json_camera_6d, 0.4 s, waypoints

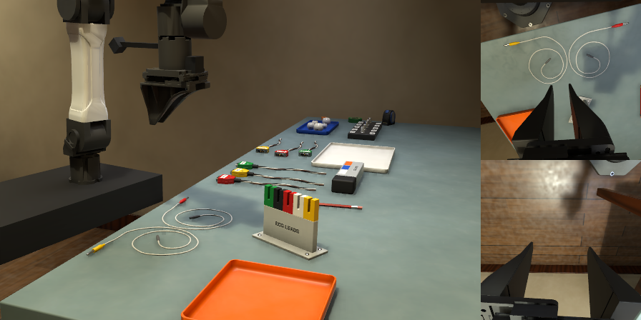R -360 181 435, 1 98 21, 42 -20 89, 75. L -152 -78 929, -1 96 27, 45 -24 86, 21. Camera 1160, 2 -97 -23
{"right": {"position": [-0.360, 0.181, 0.435], "rotation": [-0.907, -0.079, 0.414, 0.421, -0.197, 0.885], "gripper": 0.075}, "left": {"position": [-0.152, -0.078, 0.929], "rotation": [-0.894, -0.125, 0.430, 0.448, -0.236, 0.862], "gripper": 0.021}}

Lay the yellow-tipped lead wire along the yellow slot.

{"right": {"position": [-0.360, 0.181, 0.435], "rotation": [-0.907, -0.079, 0.414, 0.421, -0.197, 0.885], "gripper": 0.075}, "left": {"position": [-0.155, -0.021, 0.941], "rotation": [-0.999, -0.024, 0.045, 0.050, -0.269, 0.962], "gripper": 0.021}}
